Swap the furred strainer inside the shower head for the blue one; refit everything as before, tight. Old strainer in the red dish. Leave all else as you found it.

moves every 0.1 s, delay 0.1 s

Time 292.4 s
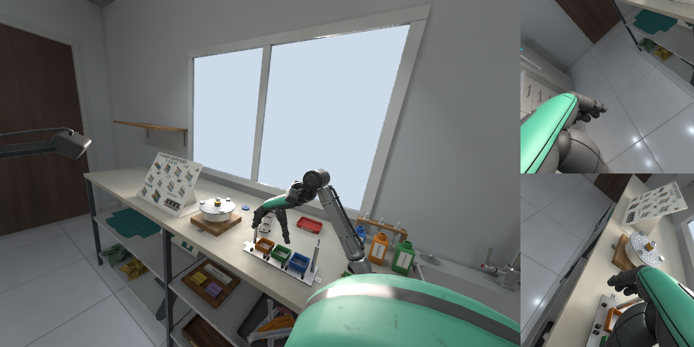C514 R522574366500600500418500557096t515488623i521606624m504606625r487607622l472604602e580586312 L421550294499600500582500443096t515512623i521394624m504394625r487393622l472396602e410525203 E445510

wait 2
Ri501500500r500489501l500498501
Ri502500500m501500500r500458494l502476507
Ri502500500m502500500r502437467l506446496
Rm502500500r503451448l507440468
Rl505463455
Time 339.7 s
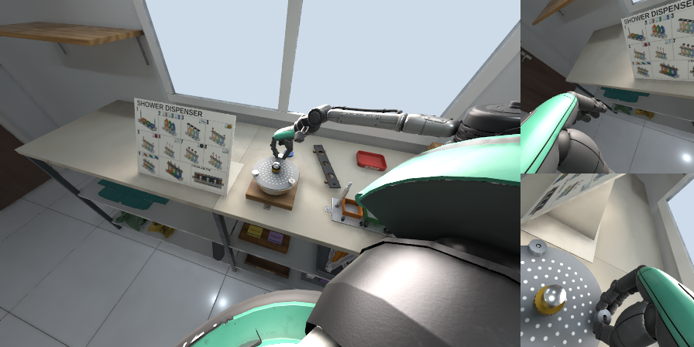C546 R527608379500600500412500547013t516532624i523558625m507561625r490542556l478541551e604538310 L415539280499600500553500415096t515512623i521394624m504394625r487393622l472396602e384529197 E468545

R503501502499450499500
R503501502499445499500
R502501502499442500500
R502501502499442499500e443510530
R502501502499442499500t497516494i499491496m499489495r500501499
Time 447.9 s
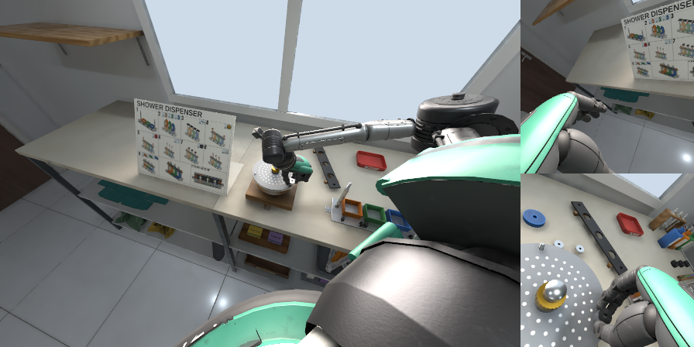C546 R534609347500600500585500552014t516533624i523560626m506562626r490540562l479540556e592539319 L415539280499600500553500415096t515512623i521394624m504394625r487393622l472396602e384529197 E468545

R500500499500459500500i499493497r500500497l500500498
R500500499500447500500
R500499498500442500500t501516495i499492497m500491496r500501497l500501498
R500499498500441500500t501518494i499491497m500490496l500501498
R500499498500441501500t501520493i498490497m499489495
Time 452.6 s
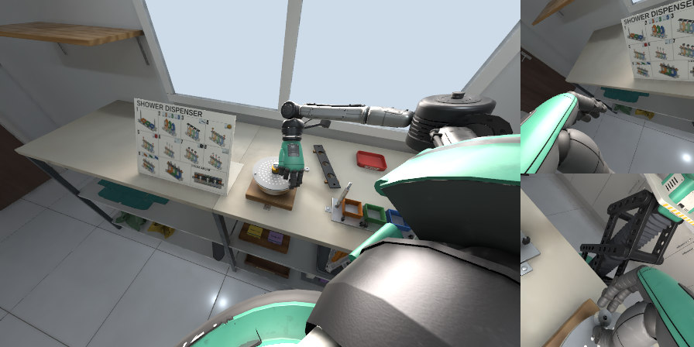C546 R535608347500600500490500401027t515525624i524567625m506568626r490542557l478541552e591539320 L415539280499600500553500415096t515512623i521394624m504394625r487393622l472396602e384529197 E468545

R500499499500558501500r500499503l500499506
R500500499500559501500r500500502l500499504
R500499499501559501500m501500500l501499503
R500500499501558501500r500500502
R500499499501558501500r500500502l501500501
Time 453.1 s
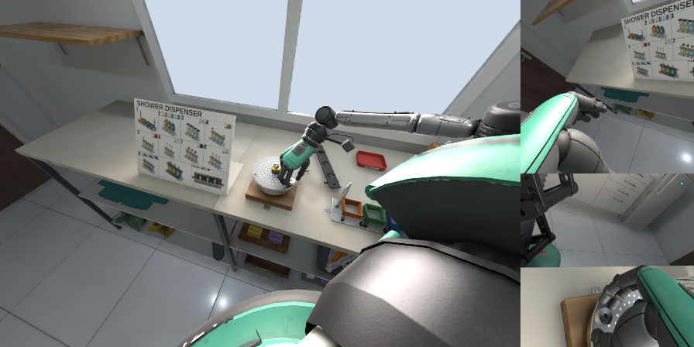C546 R535608347500600500410500456032t515523624i524570625m506570626r490541563l479539559e608535306 L415539280499600500553500415096t515512623i521394624m504394625r487393622l472396602e384529197 E468545

R500499499500555501500l500500501e523489465
R499499499501548501500r499500502
R498499499501542501500
R498499499500538501500
R498499499500536501500r500499501
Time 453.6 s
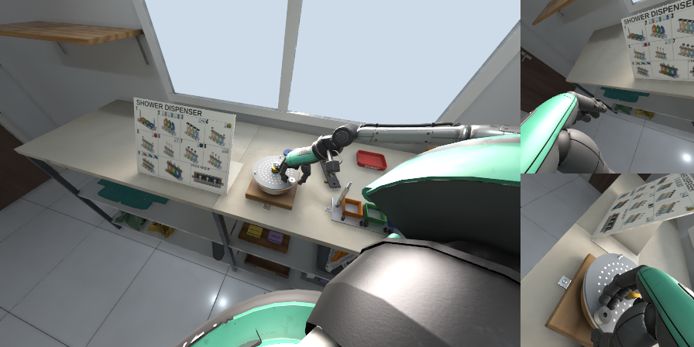C546 R535608346501600500408501539033t515523624i524570625m507570625r490541565l478539560e618528290 L415538280499600500553500415096t515512623i521394624m504394625r487393622l472396602e384529197 E468545

R499500498500535501500e503504493
R499500499500537500500
R499499500500541500500
R499500501500546500500
R499499502501551500500
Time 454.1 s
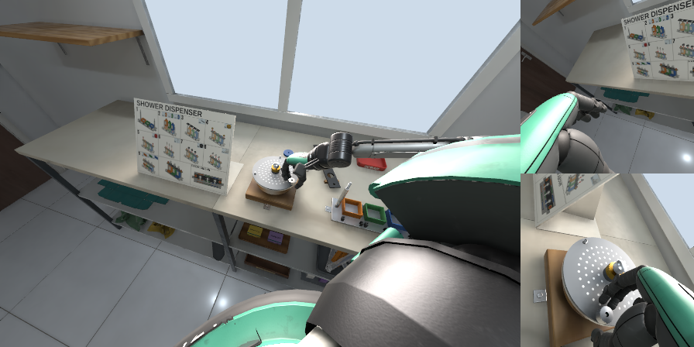C546 R534608346500600499452501588033t515523624i524570625m507570625r490540566l478539560e619530289 L415539280499600500553500415096t515512623i521394624m504394625r487393622l472396602e384529197 E468545

R499500503501556500500
R499500502500558499500
R499500502500559499500
R500500501499559499500e456510547
R500500501499559499500
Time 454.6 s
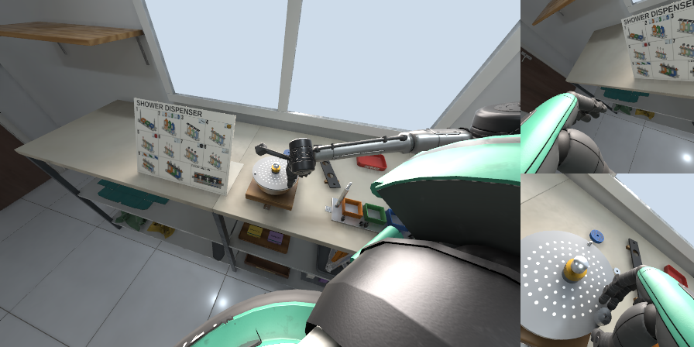C546 R534608347499600501545500589033t515523624i524570625m507570625r490540566l478539560e607536307 L415539280499600500553500415096t515512623i521394624m504394625r487393622l472396602e384529197 E468545

R500499501500552498500
R500500499499532498500
R500500499499512499500
R501500499
hold
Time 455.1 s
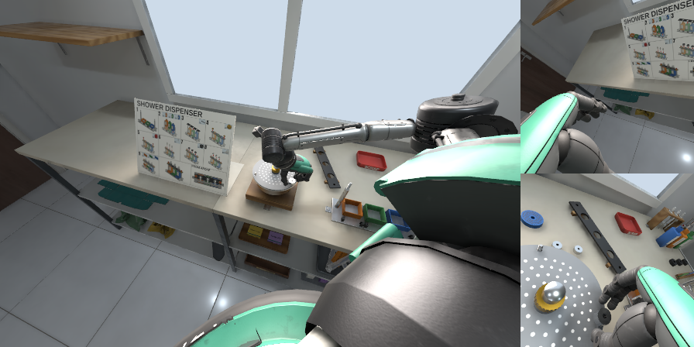C546 R534608347500600501587499550033t515523624i524570625m507570625r490540566l478539560e593539319 L415539280499600500553500415096t515512623i521394624m504394625r487393622l472396602e384529197 E468545

Ri500499500m500498500
Rt500504500i500495500m500494500
hold
Rt500504500i500495500m500494500
Rt500504500i500495500m500494500
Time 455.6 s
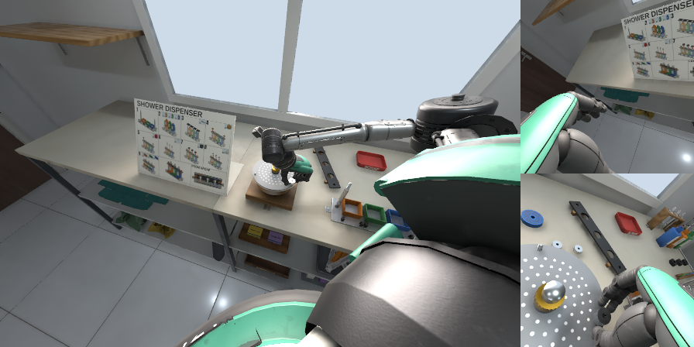C546 R534608347500600500587500550024t515526624i524566625m507565626r490540566l478539560e592539319 L415539280499600500553500415096t515512623i521394624m504394625r487393622l472396602e384529197 E468545

Ri500495500m500494500
Rt500504500i500495500m500500499
Rt500504500i500495500
Rt500502500i500500499
Rt501505499i499497499m499494499r500500499
Rt501512496i498493497m499490497r500500497l501500497
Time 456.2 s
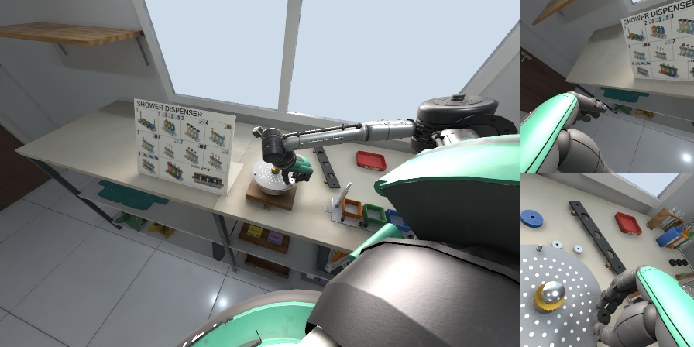C546 R534608347500600500587500550017t515530624i524561626m507564625r490540566l478539560e592539319 L415539280499600500553500415096t515512623i521394624m504394625r487393622l472396602e384529197 E468545

Rt502518493i498488496m499487495
Rt502517494r500500497
R500500500500494500500t501513496i499491498m500490497r500500497l501500497
R500499499500486500500t500511497i498493498m500492497
R499499499500470500500t501513496i498492498m500491497r500500497l500500498
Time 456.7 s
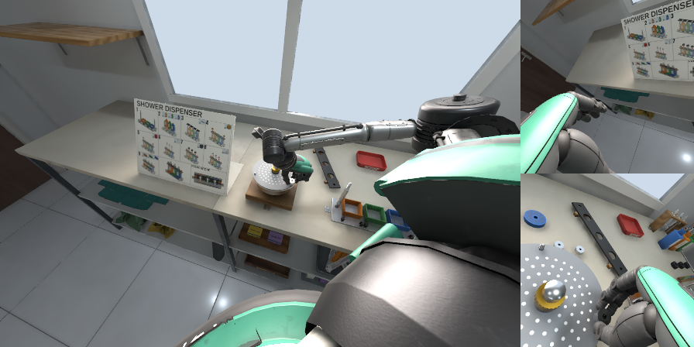C546 R534608347500600500584499554014t515532624i524559625m506561626r490540561l479539556e593539319 L415539280499600500553500415096t515512623i521394624m504394625r487393622l472396602e384529197 E468545

R499500499500454500500t501516495i498491497m499490496r500501497l500500498
R499500498500444501500t501518494i498490496l500501498
R500500497500441501500r500501498l500501498
R500500497500441500500r500501498l500501498
R500500497500441500500e534488452
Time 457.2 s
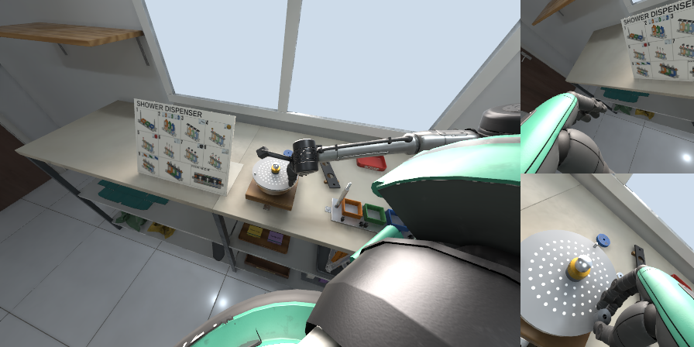C546 R534608347500600500516500599013t516532624i523560625m506561626r490541558l478540552e608535305 L415539280499600500553500415096t515512623i521394624m504394625r487393622l472396602e384529197 E468545

R500499497500445500500
R500500497500451501500t500517494m500489495r500501499l500501499
R501500498500456501500
R501499498500460501500
R501499499500464501500r499501500
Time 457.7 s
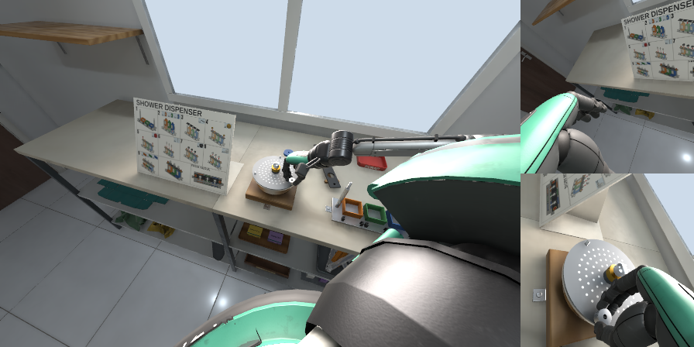C546 R534608346501600500435500576013t515532624i523560625m506561626r490542556l478542551e619529288 L415538280499600500553500415096t515512623i521394624m504394625r487393622l472396602e384529197 E468545

R502500499500465500500
R502500500499465500500
R502500500499462500500
R502500500499458500500
R502500500499453500500
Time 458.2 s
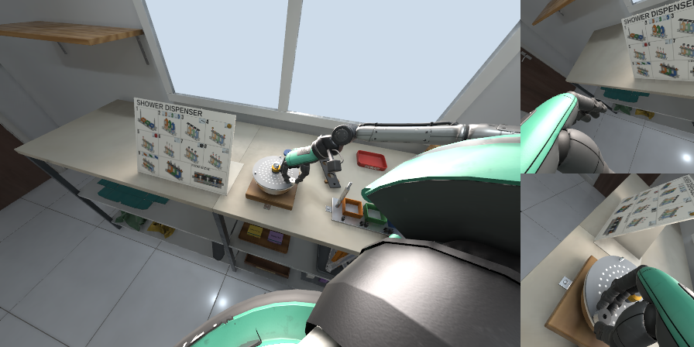C546 R534608346500600500402500522013t515532624i523560625m506561626r490543556l478542551e618529291 L415539280499600500553500415096t515512623i521394624m504394625r487393622l472396602e384529197 E468545

R502500500499448500500
R502500500499444500500
R501500500499442499500e469512540
R501500500499441499500
R501500501500441499500
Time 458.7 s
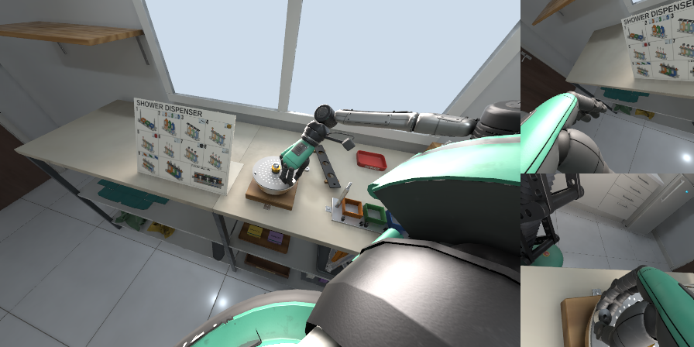C546 R534608347500600500425500434013t515532624i523559625m506561625r490543556l478542551e607535306 L415539280499600500553500415096t515512623i521394624m504394625r487393622l472396602e384529197 E468545

R501500501500441499500t500517495i499491497m500490496e463507531
R501499500500441499500t499512496i500493498m500492497
R501500501500442499500
R500500501500442499500i499494498e472502517
R500499501500448499500t501513496
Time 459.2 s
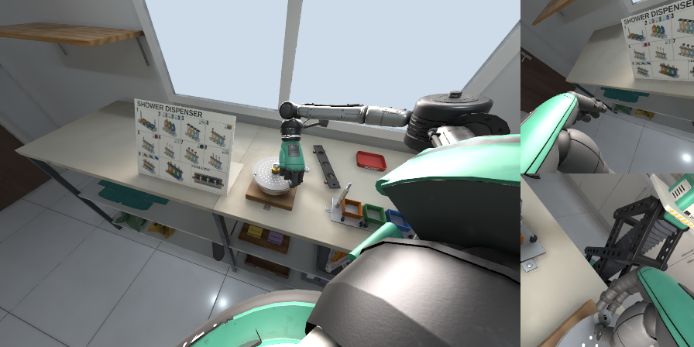C546 R535608347499600500517500401014t513531624i524558625m507561626r490543556l478542551e591539321 L415539281499600500553500415096t515512623i521394624m504394625r487393622l472396602e384529197 E468545

R500499500500468499500t502515495m499491496
Rt502516495i499494498
Rt501513496i499495498m500492497
hold
Rt501512497m500493498
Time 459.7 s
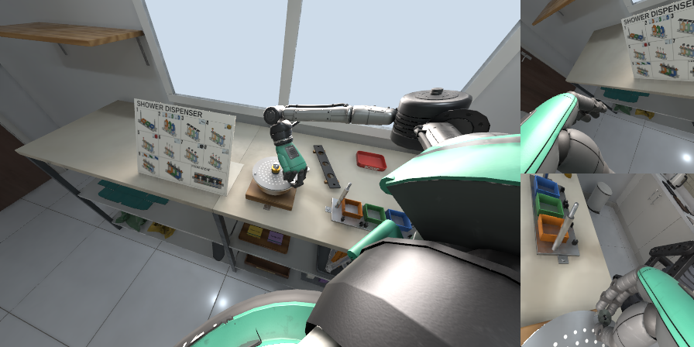C546 R535608347500600500552500415014t514531624i524558625m506561625r490543556l478542551e585539324 L415539280499600500553500415096t515512623i521394624m504394625r487393622l472396602e384529197 E468545

R500500500500502500500t500505499i500498500m499497499
R500500499500503500500t500500499i500500501m499500500
R500500499500509500500t500499500i500501500m500501500
R501500499500516500500t500499500i500502500m500502500
R501500500500530500500t500499500i500503499m500503499
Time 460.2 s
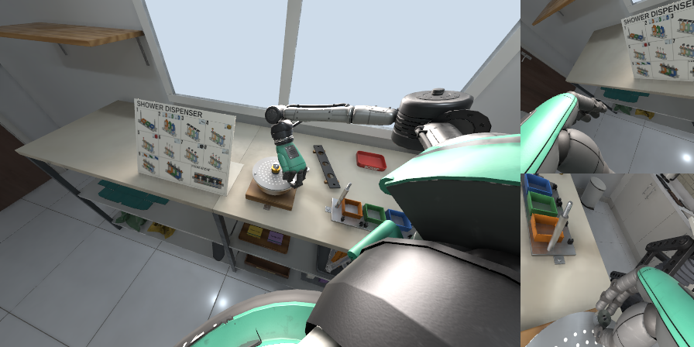C546 R535608347500600500545500411017t514529624i524559625m506562626r490543556l478542551e585539324 L415539281499600500553500415096t515512623i521394624m504394625r487393622l472396602e384529197 E468545

R500500499500545501500t500497500i500504500m500504500
R500500499500555501500t501493500i500509500m500507500r500499502l500499504e527494484
R501500499500558501500t501495500r500498506l500499503
R501499500500559501500t501498500r501498506l501498506
R501499499500559501500i500502500r500500502l501500503
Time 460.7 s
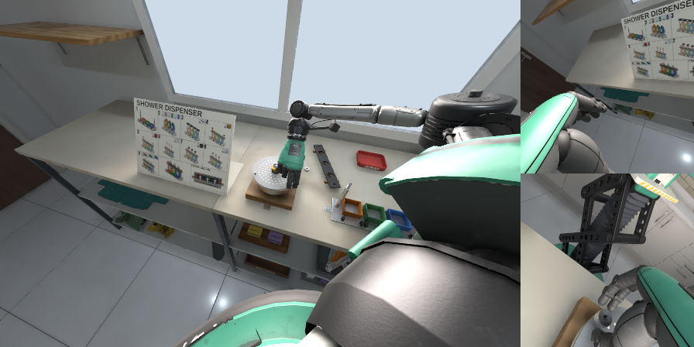C546 R535608346500600500465500406032t515523624i524569625m506570626r490541560l478541554e595537318 L415539280499600500553500415096t515512623i521394624m504394625r487393622l472396602e384529197 E468545

R500499499500558501500r500500502l500500503
R500500499501558501500r500499503l500500502
R500499499501558501500
R500499499501558501500r500500502
R499499499501553501500r500501502l501500501
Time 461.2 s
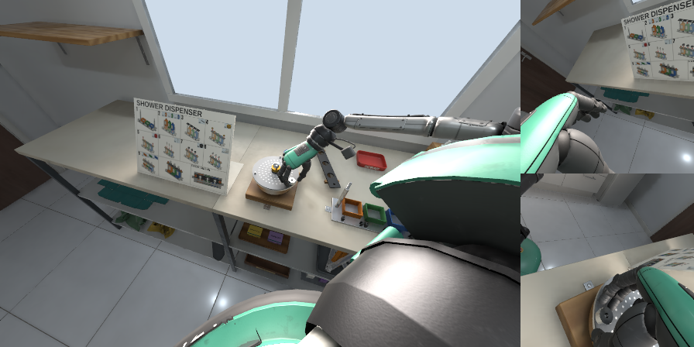C546 R535608346501600500402501480032t515523624i524570625m506570626r490540565l478540558e612533301 L415539280499600500553500415096t515512623i521394624m504394625r487393622l472396602e384529197 E468545

R498499499501546501500
R498499499501541501500r500500501
R498499499500537501500l500499501e506496487
R498498499500535501500
R498499500500536501500
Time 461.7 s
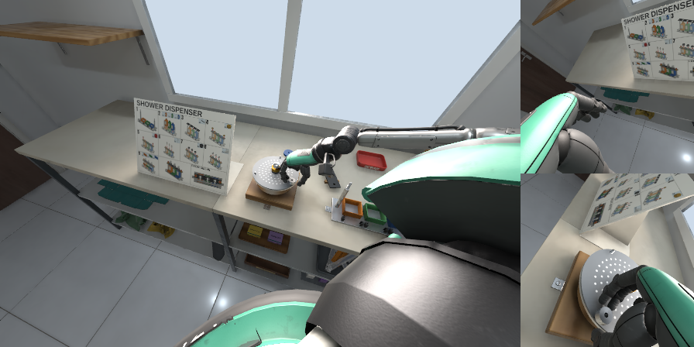C546 R535608346500600500415501553032t515523624i524570625m506570626r490540566l479539560e618528289 L415539280499600500553500415096t515512623i521394624m504394625r487393622l472396602e384529197 E468545

R499500499500538500500
R499500500500542500500
R499499501500548500500
R499499503501553500500
R499500503501556500500
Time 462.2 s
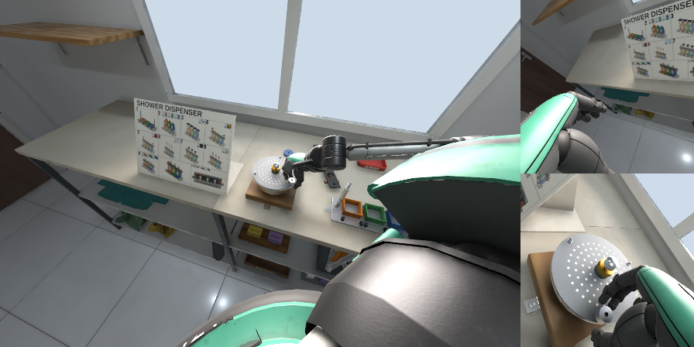C546 R534608346500600499473500596032t515523624i524570625m506570626r490540566l479539560e617530291 L415539280499600500553500415096t515512623i521394624m504394625r487393622l472396602e384529197 E468545

R499500502500558499500
R499500502500559499500e459514550
R500500501499559499500e454509546
R501500501500559499500
R501500500499547498500
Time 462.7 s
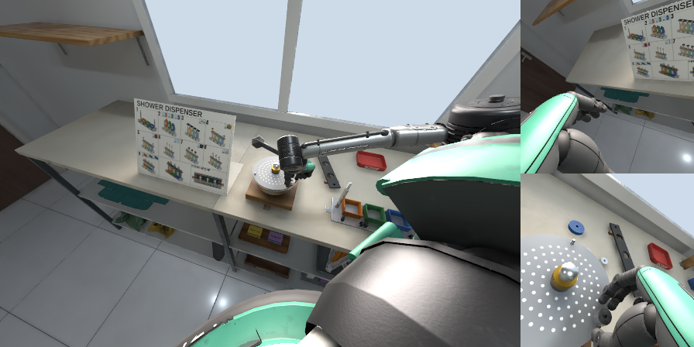C546 R534608347499600501566500575032t515523624i524570625m506570626r490540566l479539560e601537313 L415539280499600500553500415096t515512623i521394624m504394625r487393622l472396602e384529197 E468545

R500500499499525498500
R500499499499508499500
hold
hold
R500500500t500502500i500498500m500497499
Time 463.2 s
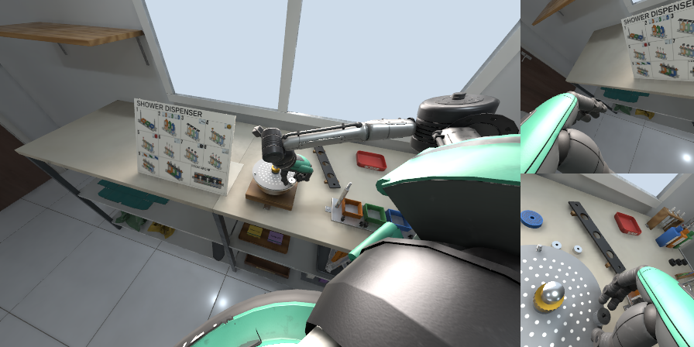C546 R534608347500600501587499549032t515523624i524570625m506570626r490540566l479539560e592539319 L415539280499600500553500415096t515512623i521394624m504394625r487393622l472396602e384529197 E468545

Rt500504500i500495500m500494499
Rt500504500m500495500
Rt500504500i500495500m500496500
Rt500503500i500495500m500496500
Rt500503500i500495500m500495500
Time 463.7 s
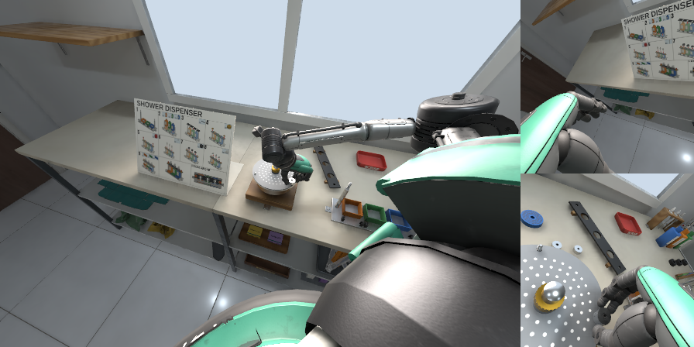C546 R534608347500600500587500550021t515528624i524564625m506564625r490540566l479539560e592539319 L415539280499600500553500415096t515512623i521394624m504394625r487393622l472396602e384529197 E468545

R500500500t500503500i500495500m501500500
Rt500504500i499500500m500501500
Rt500499500i499499500m500499500
Rt501506498i499495498m500494498r500500499l500500499
Rt501513496i499491497m500491497r500500497l501500497
Rt502519494i498489496m499489495
R500500499500498500500m499490496r500500497l501501497
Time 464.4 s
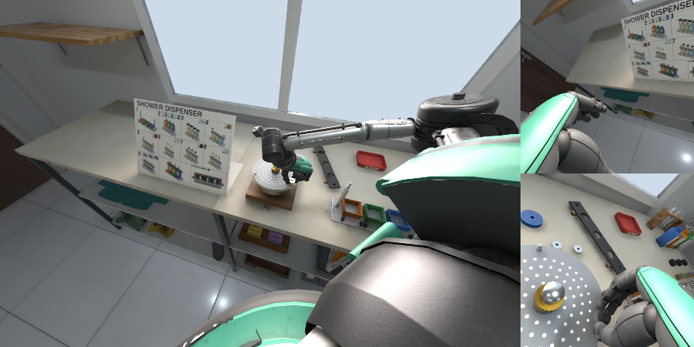C546 R534608347500600500587500550014t515532624i524560625m507562625r490540564l479539558e592539319 L415539280499600500553500415096t515512623i521394624m504394625r487393622l472396602e384529197 E468545

R499500499500492500500r500500497l501500497
R500499499500482500500r500500497l500500498
R500499499500466500500t501517494r500500497l500500498
R500500499500451500500r500500497l500500498
R500500498500444500500
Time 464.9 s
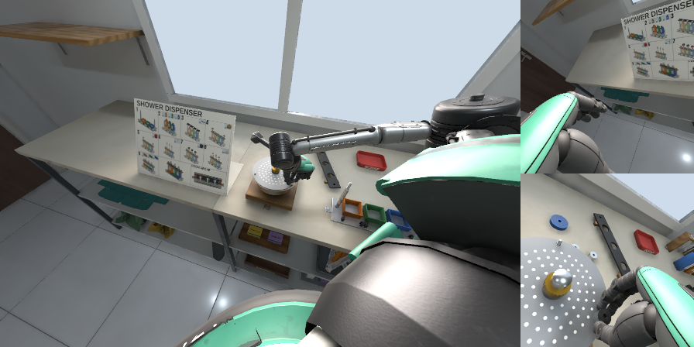C546 R534608347500600500566500575013t516533624i523560625m506561625r490540560l479539554e597538316 L415539280499600500553500415096t515512623i521394624m504394625r487393622l472396602e384529197 E468545

R500499498500443501500r500501498l500501498
R500499498500443501500
R500499498500443501500e532488453
R500500497500445500500r499501499l500501499
R500500498500449501500
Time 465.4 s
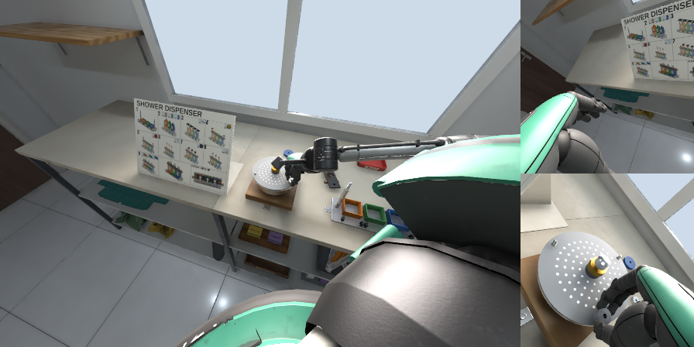C546 R534608347501600500473500596013t516533624i523560625m506562625r490541558l479540552e615532295 L415539280499600500553500415096t515512623i521394624m504394625r487393622l472396602e384529197 E468545

R501499498500455501500
R501499499500462501500t501516495r500501499l500501499
R501500499500466501500e497492503
R501500500500467500500
R501500500500465500500
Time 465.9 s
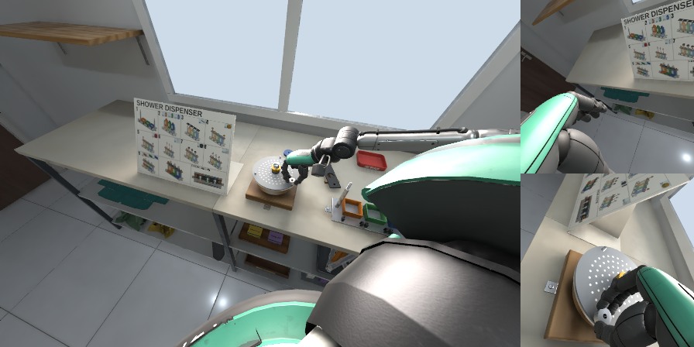C546 R534608346500600500416500555013t515533624i523560625m506562625r490542556l478542551e619527288 L415539280499600500553500415096t515512623i521394624m504394625r487393622l472396602e384529197 E468545

R502500500499461500500
R501500500499458500500
R501500500499453500500
R501500500499447500500
R501500500499443500500
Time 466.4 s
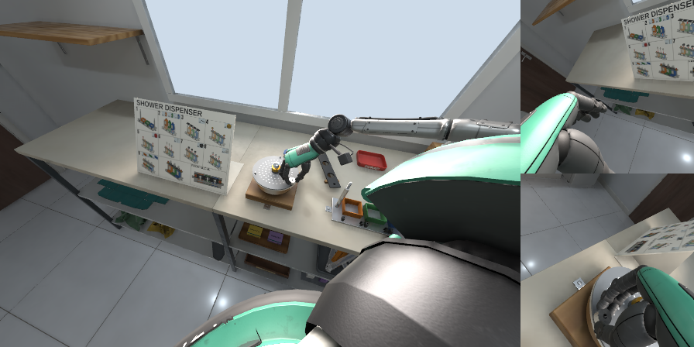C546 R535607346500600500401500485013t515533624i523560625m506562625r490542556l478542551e615531296 L415539280499600500553500415096t515512623i521394624m504394625r487393622l472396602e384529197 E468545

R501500501500442499500
R501500501500443499500e466513536
R500500500500443499500
R500500500500443499500
R500501500500443499500e465505526
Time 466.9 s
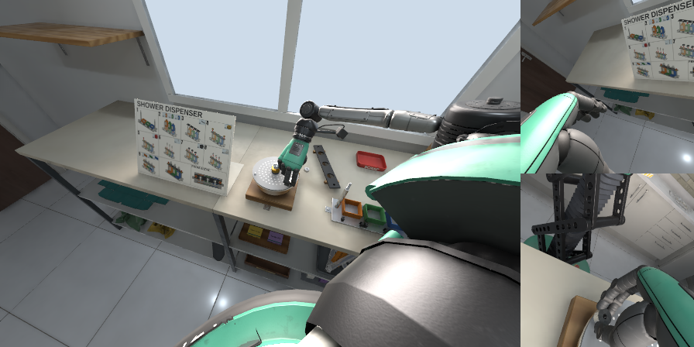C546 R535608347499600500459500409013t515533624i523559625m506562625r490542556l478542551e600538314 L415539281499600500553500415096t515512623i521394624m504394625r487393622l472396602e384529197 E468545

R500497500500459499500
R501494500500480499500
R501492499
R501490500
R500491500
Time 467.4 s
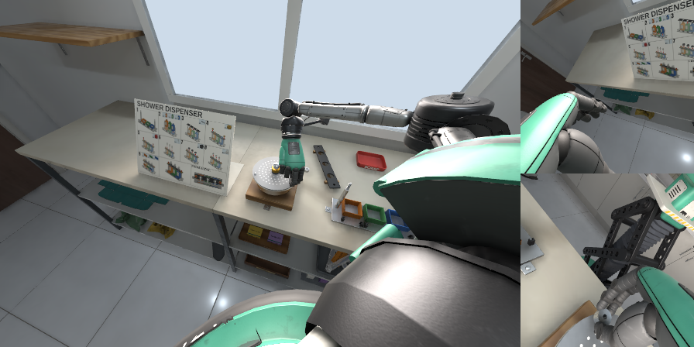C546 R535606347500600500505500400013t515532624i523559625m506561625r490542556l478542551e591539320 L415539281499600500553500415096t515512623i521394624m504394625r487393622l472396602e384529197 E468545

hold
hold
R500500500
hold
R501499500500502500500
R501495500500509500500
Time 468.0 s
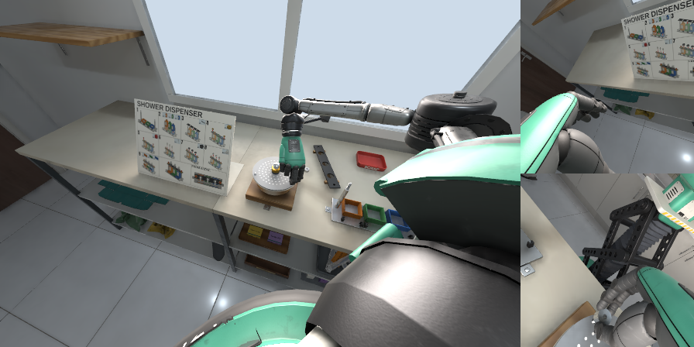C546 R535604347500600500505500400013t515532624i523559625m506561625r490542556l478542551e591539320 L415539281499600500553500415096t515512623i521394624m504394625r487393622l472396602e384529197 E468545

R501493500500517500500
R503493501500521500500
R506495502500521500500
R508496503500520500500
R508498504500520500500
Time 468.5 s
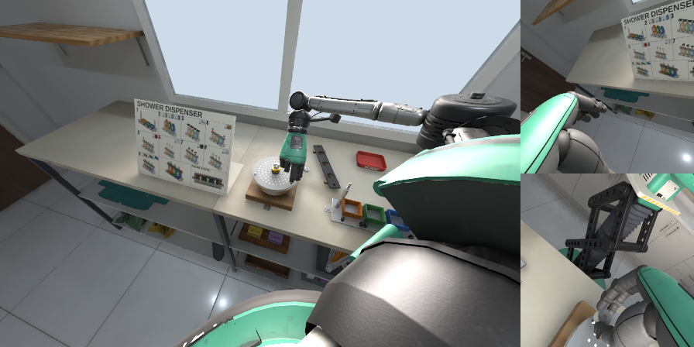C546 R536602347500600500478500402013t515532624i523559625m506561625r490542556l478542551e596538317 L415539281499600500553500415096t515512623i521394624m504394625r487393622l472396602e384529197 E468545

R508499504500521501500
R508499504500521501500t501518494i499492498r500501500
R509498503500521501500
R509498503500520500500
R508498503500520500500
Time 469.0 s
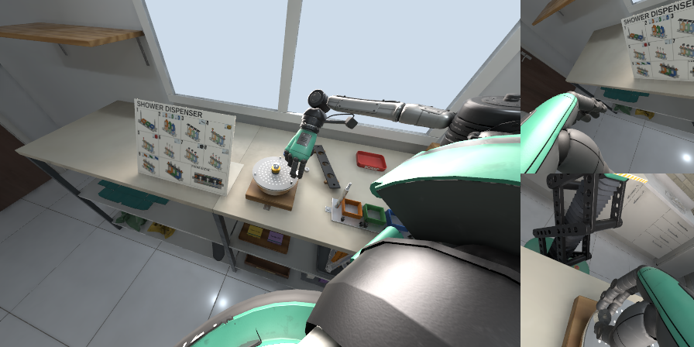C546 R540601349500600499445499416013t514532624i524559625m506562625r490543556l478542551e603536311 L415539281499600500553500415096t515512623i521394624m504394625r487393622l472396602e384529197 E468545

R508498504500520500500
R508498504500521500500t502517494
R508499504501520500500t501511496i499494498m500492497
R508499503501520500500
R508499503500520501500t501512496
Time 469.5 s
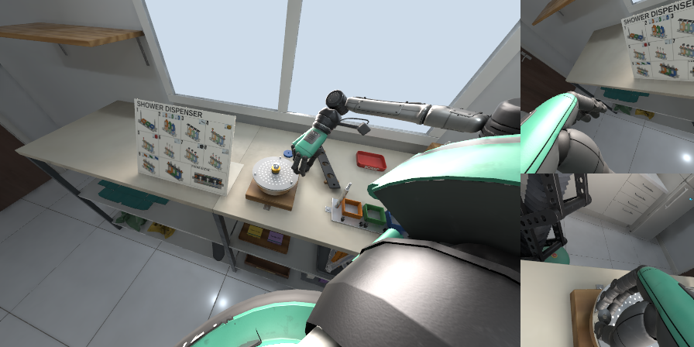C546 R544600351500600500419500441013t514532624i524559626m506562625r490543556l478542551e609534304 L415539281499600500553500415096t515512623i521394624m504394625r487393622l472396602e384529197 E468545

R509500503500521501500i499495498m500493497
R509501503500521500500
R508501503500520500500e511497484
R507501503500520500500e510499485
R508502504501520500500
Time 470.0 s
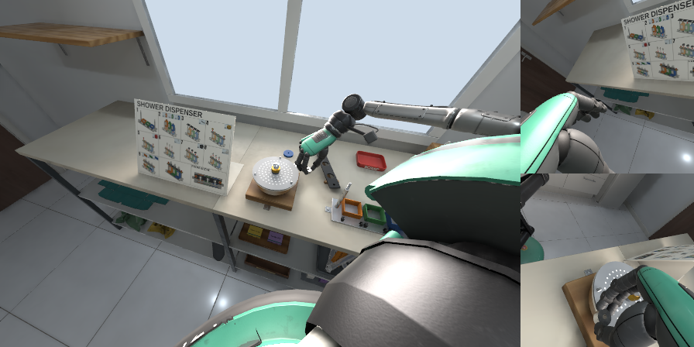C546 R548600353500600499404500473014t514532624i524559625m506562625r490543556l478542551e615531296 L415539281499600500553500415096t515512623i521394624m504394625r487393622l472396602e384529197 E468545

R508502504501521500500
R507505503500520500500
R506505503500520500500
R505506502500520501500
R506506502501521500500
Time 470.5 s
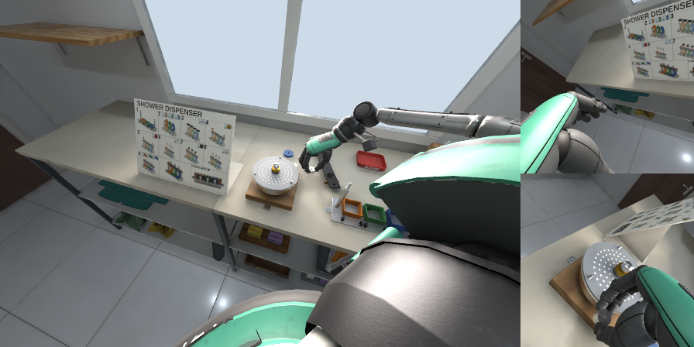C546 R552602355500600500400500509014t514532624i524559625m506562625r490543556l478542551e618529289 L415539281499600500553500415096t515512623i521394624m504394625r487393622l472396602e384529197 E468545

R505506501501520500500
R504507501500520500500t502513497
R503507501500520501500
R503507502500521500500
R503507502500520500500
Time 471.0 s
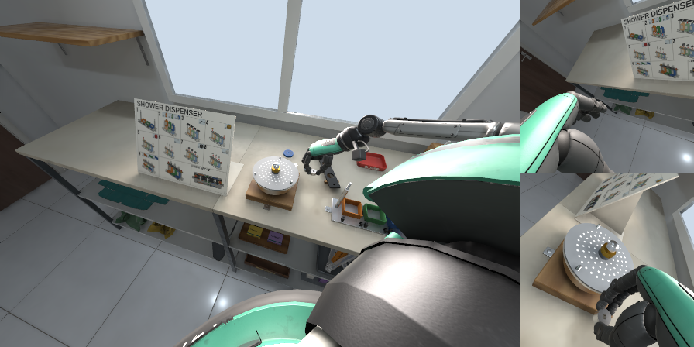C546 R554606356499600500410500543014t515532624i524559625m506562625r490543556l478542551e620526284 L415539280499600500553500415096t515512623i521394624m504394625r487393622l472396602e384529197 E468545

R503508501500520500500
R502508500500520500500e500495498
R502508500500521500500e500497499
R502508501500521500500e500500500
R503508501500521500500
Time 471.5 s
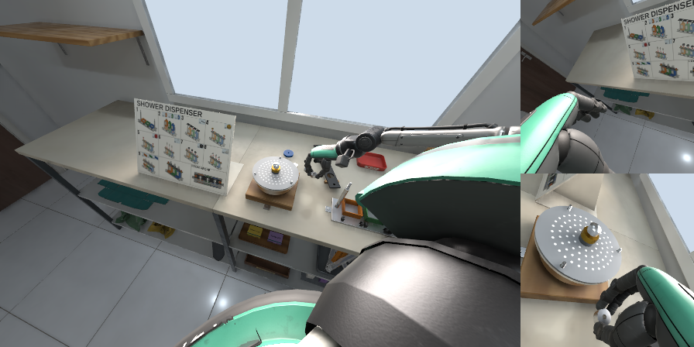C546 R555610356500600500431500572014t515532624i524559625m506562625r490543556l478542551e620523282 L415539280499600500553500415096t515512623i521394624m504394625r487393622l472396602e384529197 E468545

R502509500500520500500
R502508501500521500500
R502508501500521500500
R502507502501521500500
R503508501501521500500
